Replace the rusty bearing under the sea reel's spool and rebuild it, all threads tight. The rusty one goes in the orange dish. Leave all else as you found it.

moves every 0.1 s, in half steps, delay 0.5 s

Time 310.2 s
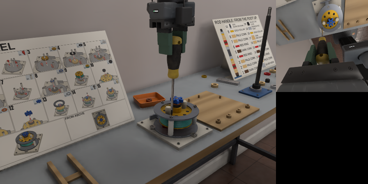C522 R521533400504600495568501573031e601466389

R506502507500610500500
R507502505500614500500
R507502503500614500500
R507502503498614499500
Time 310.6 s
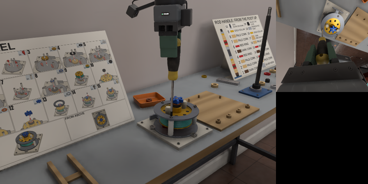C522 R520535399505600497535501594031e599466389

R508502501498614499500
R507502499500614500500
R506502496500614500500
R506502496498614499500
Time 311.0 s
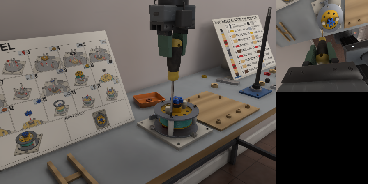C522 R521535400501600494594501534031e603465390

R504502495498614499500
R503502493500616500500
R501502492500616500500
R500502494500616500500
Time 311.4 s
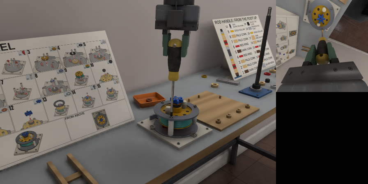C522 R523535400496600496587501450031e606463389

R498502495498618499500
R496502494498610499500
R497502497500570500500
R501502498500530500500
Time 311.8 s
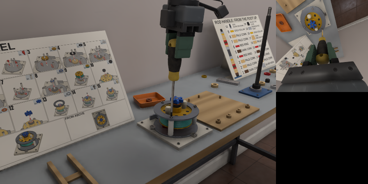C522 R524535398494600500520501402031e608462387

R500502500
hold
R500502500500512500500
R498502499500550500500
